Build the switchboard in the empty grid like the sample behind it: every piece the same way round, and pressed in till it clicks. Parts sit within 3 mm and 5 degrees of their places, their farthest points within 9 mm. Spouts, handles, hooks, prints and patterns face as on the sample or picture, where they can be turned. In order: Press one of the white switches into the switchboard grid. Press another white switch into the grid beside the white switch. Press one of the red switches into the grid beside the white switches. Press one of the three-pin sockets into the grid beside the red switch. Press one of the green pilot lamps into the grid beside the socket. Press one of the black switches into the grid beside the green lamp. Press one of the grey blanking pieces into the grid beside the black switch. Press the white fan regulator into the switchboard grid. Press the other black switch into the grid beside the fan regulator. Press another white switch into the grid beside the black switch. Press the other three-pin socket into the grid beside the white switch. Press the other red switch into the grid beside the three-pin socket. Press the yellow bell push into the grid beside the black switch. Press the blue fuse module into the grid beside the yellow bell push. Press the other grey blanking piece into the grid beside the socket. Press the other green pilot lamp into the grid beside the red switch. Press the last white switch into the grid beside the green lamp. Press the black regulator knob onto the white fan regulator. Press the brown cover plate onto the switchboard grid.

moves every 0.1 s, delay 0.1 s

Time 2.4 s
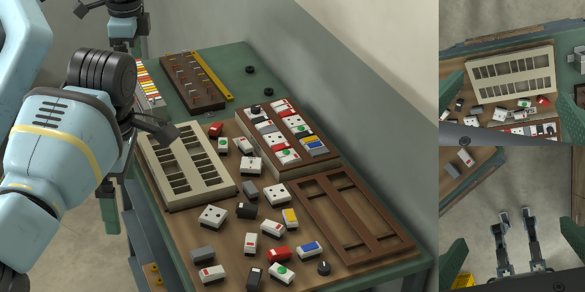C537 R460659427500600500493500400110e432627359 L453663532500600499507501600110e396630579

hold
R500497500e508508501 L500497500
R499489500e518516504 L499489500e497489499
R499481500e521516508 L499480500500500499500e496480498
R499476500500500499500e514503508 L500475500e496475497
R500476500e504489505 L500476500e497474497
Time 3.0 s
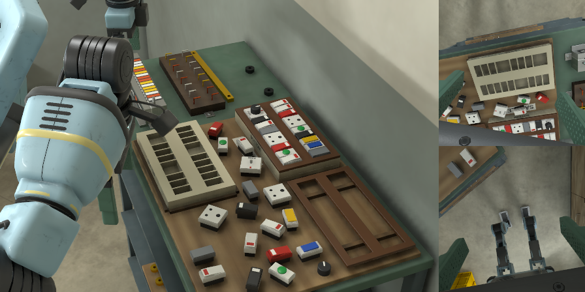C537 R460653427500600500493500400110e437632361 L453657532501600499507500600110e395626579

R500480500e499482502 L500481500e498476498
R501490500500500501500e499486500 L501490500500500501500e499483499
R502498500
hold
hold
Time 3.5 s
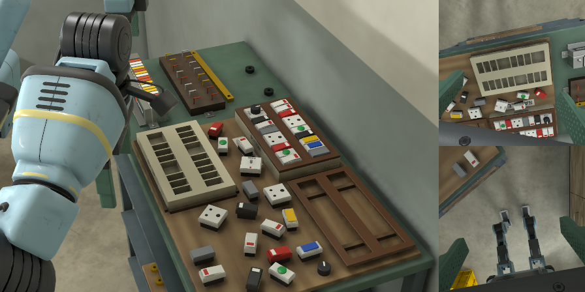C537 R460647427500600500493500400110e438626362 L453651532500600500507500600110e394615578

hold
hold
R500500500
L501500502500499500500
L501500505499498500500
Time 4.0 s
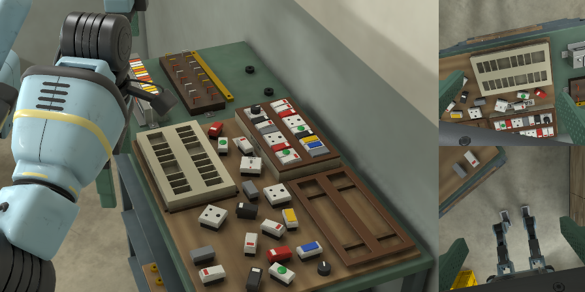C537 R460646427500600500493500400110e438626362 L453650532500600500507500600110e394616578

L501500508499497499500
L502500512498495498500e493504505
L503500516497494498500e490505506
L503501519497493498500e490509508
L503503522497492498500e489512509
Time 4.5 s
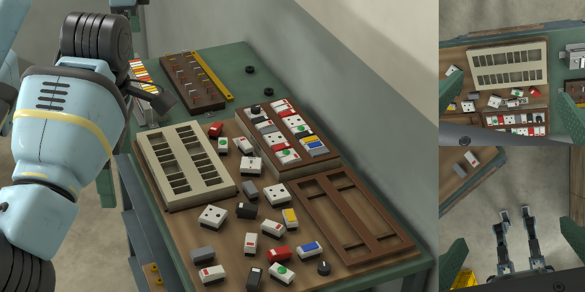C537 R460646427500600500493500400110e438626362 L454651538503600496498504600110e392618580

L503504525496490498500e488513510
L503505528495490498500e487516511
L503507529494489498500e488518511
L503511530494489498500e488521512
L503514531494489498500e489523512
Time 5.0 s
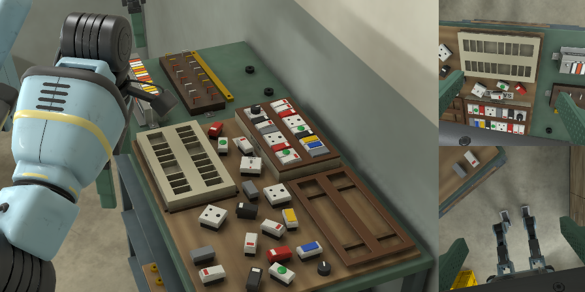C537 R460646427500600500493500400110e438626362 L456654552508599487480514597110e386626586

L504517531493489499500e491525511
L505521529492489500500e494527510
L506524526492489500500e496530510
L507527524493490501500e499531509
L509530520493491502500e503531507
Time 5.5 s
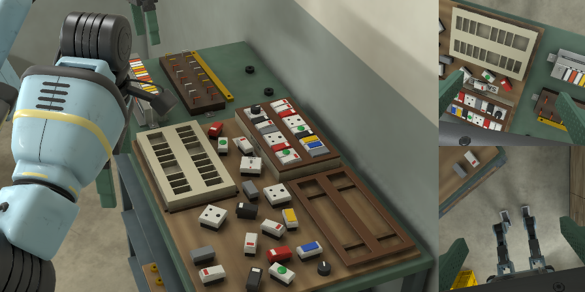C537 R460646427500600500493500400110e438626362 L459665567513596475462528588110e382640592

L512533515493492502500e507530505
L514534510493494502500e510531504
L516535506494495503500e514530502
L518535500495496504500e518528500
Re500500501 L520535495496497504500e521526498
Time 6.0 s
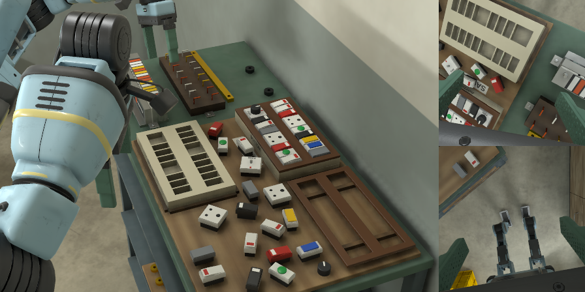C537 R460646427500600500493500400110e438626362 L466683573511593465450536579110e386657594

L523532491497499504500e524521497
L524529487499500503500e527519494
L525526484500501503500e529517492
L525524482502502504500e528511491
L525520480503502503500e529506490
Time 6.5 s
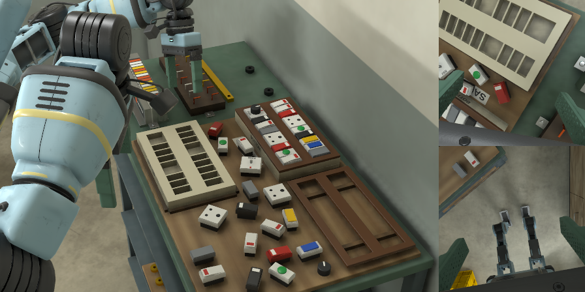C537 R460646427500600500493500400110e438626362 L478699566505592462447535577110e400669592

L524516480504502503500e530505488
L523513480506503503500e529500487
L523510481507503502500e527496487
L522506483507503501500e525494487
L520503485508503500500e524492487
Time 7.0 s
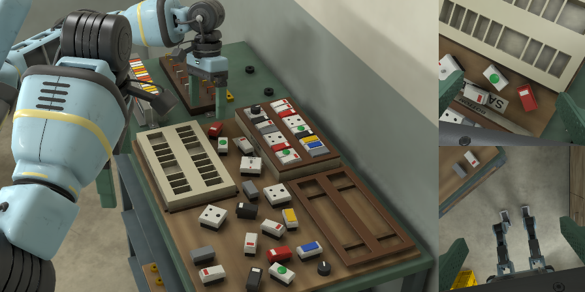C537 R460646427500600500493500400110e438626362 L491706555498596471449524583110e416670585

L519500487509503500500e521490487
L517498489509502500500e520490487
L516497491508502499500e518489488
L514496493508502499500e515488489
L512495495508501499500e513488490
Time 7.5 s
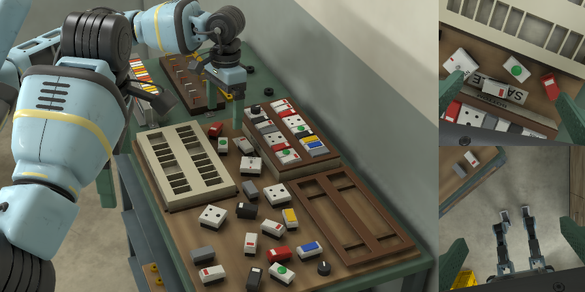C537 R460646427500600500493500400110e438626362 L501706549498599487454511588110e427665578

L511494496507501499500e511488491
L509494497506501499500e509492492
L507494498505501499500e506493494
L505496498503500499500e504494496
L504498499502500499500e503496497
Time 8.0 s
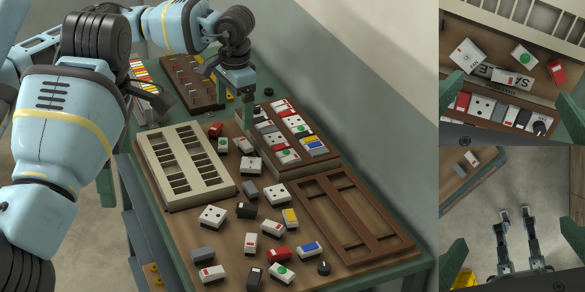C537 R460646427500600500493500400110e438626362 L505702547499600498455501589110e433659573

hold
L501500500501500500500
hold
hold
L501501495500499500500
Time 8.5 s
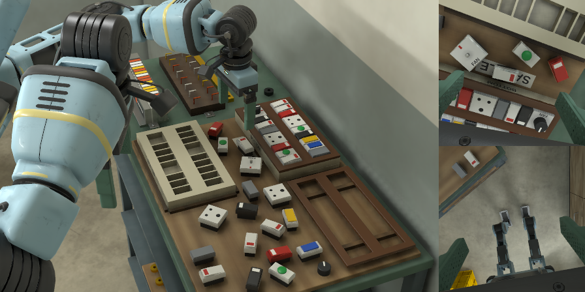C537 R460646427500600500493500400110e438626362 L506702547500600500455500589110e434658572

L503503488500497500500
L507506473500494500500
L511509460500491500500
L513511451500490500500
L514512448500489500460
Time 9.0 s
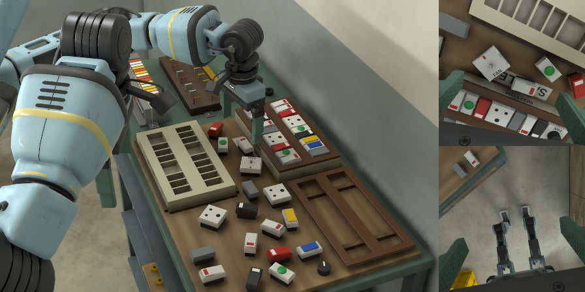C537 R460646427500600500493500400110e438626362 L510705534500600500446500584110e438659567

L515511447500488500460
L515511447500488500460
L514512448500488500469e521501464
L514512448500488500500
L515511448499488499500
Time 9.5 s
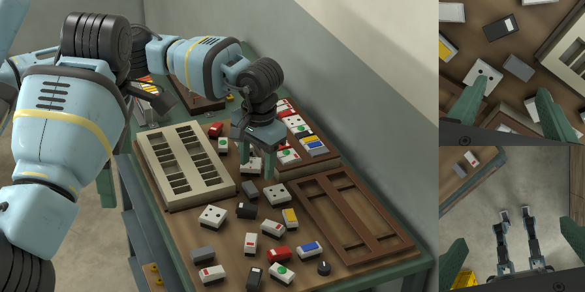C537 R460647427500600500493500400110e438626362 L517711506500600501429499570056e450661549

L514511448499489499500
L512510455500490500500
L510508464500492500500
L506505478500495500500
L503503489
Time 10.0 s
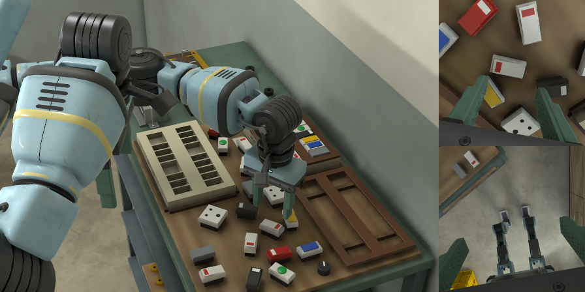C537 R460646427500600500493500400110e438626362 L523716482500600500417500556056e458663527

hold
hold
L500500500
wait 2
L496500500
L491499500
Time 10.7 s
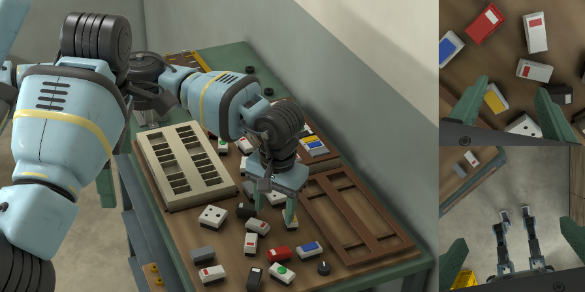C537 R460646427500600500493500400110e438626362 L523717480500600500417500556056e459664523

L485499501500501500500
L481500500500502500500
L485500500
L491500500500501500500
L496500500
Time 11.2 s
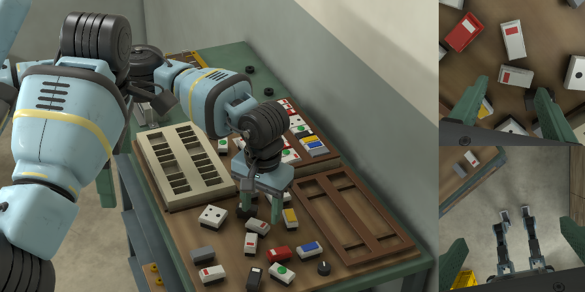C537 R460646427500600500493500400110e438626362 L516717481500600500418500557056e457664531

hold
hold
L500507500
L501514499
L501517500
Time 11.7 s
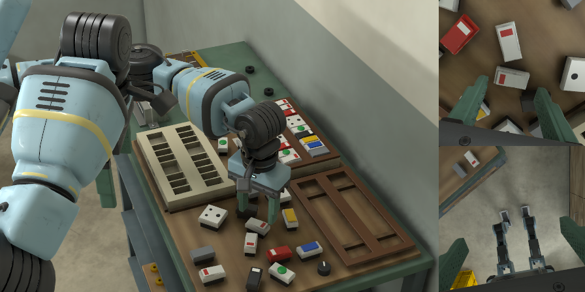C537 R460646427500600500493500400110e438626362 L515718481500600500418500558056e457664532

L501516500
L500512500
L500508500
L500503500
hold
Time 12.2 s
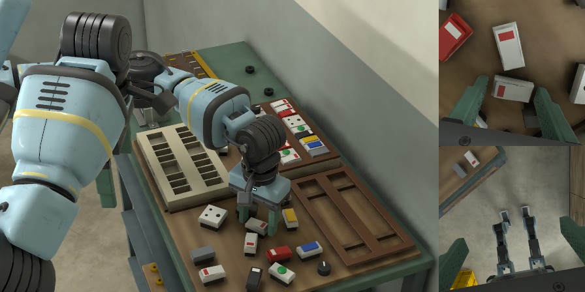C537 R460646427500600500493500400110e438626362 L515725481500600500418500558056e457668532

hold
L500500500500500500460
L500500500500500500460
L500500500500500500460
L500500500500500500490
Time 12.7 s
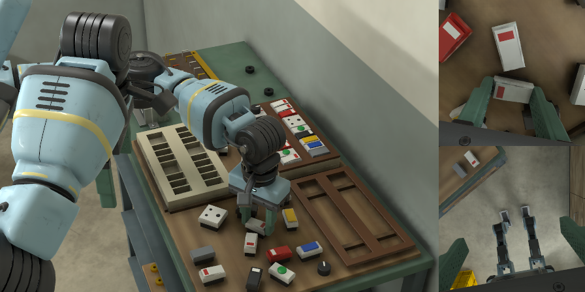C537 R460646427500600500493500400110e438626362 L515725481500600500418500558044e457668532

L500500500500500500490
L500500500500500500490
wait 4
L500495500
L499488501
L497476505500498500500
L494469513500495500500
L487474526500491500500
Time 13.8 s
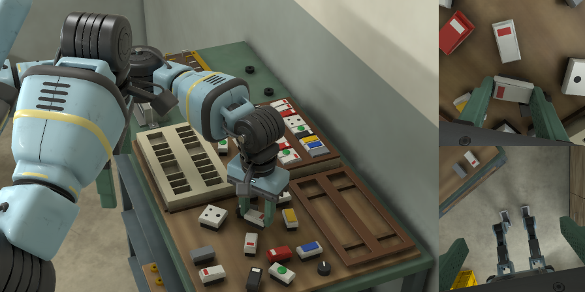C537 R460646427500600500493500400110e438626362 L514718482500600500417500556044e457666533

L480485539500487501500
L477494546500485501500
L476498548500484500500
L475500549500484500500
L476500549500484501500e471498541
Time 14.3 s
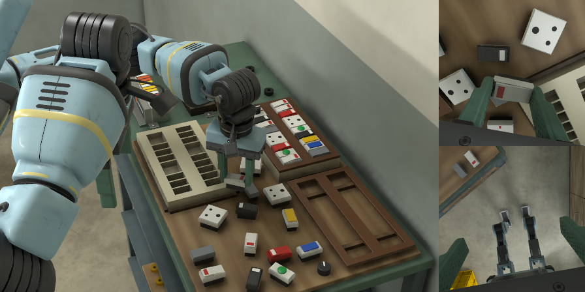C537 R460646427500600500493500400110e438626362 L504712504501600500406501533044e448663554

L476500548500483501500e469497538
L475500548500483500500
L475500548500484500500
L476500549500484501500
L476500549500483501500
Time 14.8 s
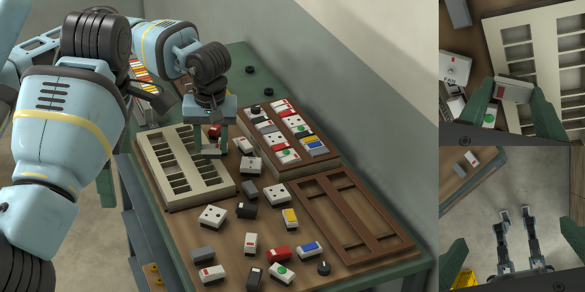C537 R460646427500600500493500400110e438626362 L491712530501600500400501503044e430663575

L476500548500483500500
L476500547500484500500
L477500546500485501500
L480500541501487501500
L484501533501489500500
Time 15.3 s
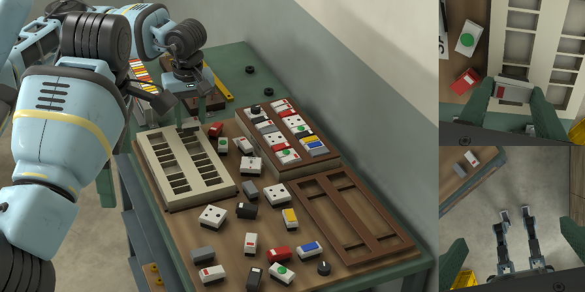C537 R460646427500600500493500400110e438626362 L479712556500600499404500474044e410663588

L490502520500493500500
L495502509500496500500
L499501503
hold
L500500500
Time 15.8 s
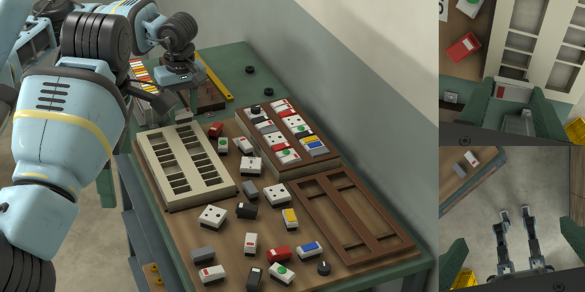C537 R460646427500600500493500400110e438626362 L475713564500600500407500464044e402664591

hold
L500501500
L500506499500501500500
L500512499
L500512499
L501510499
L500509499
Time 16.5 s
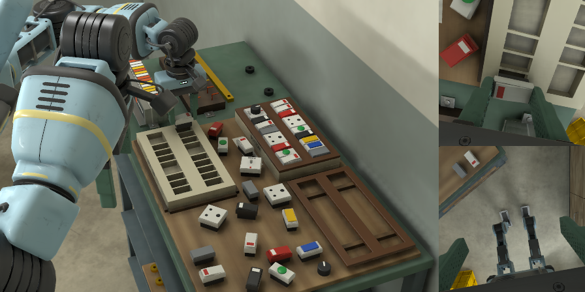C537 R460646427500600500493500400110e438626362 L475717563500600500406500465044e402664591

L500511500e500498500
L500512500
L500513500
L500514500
L500514500
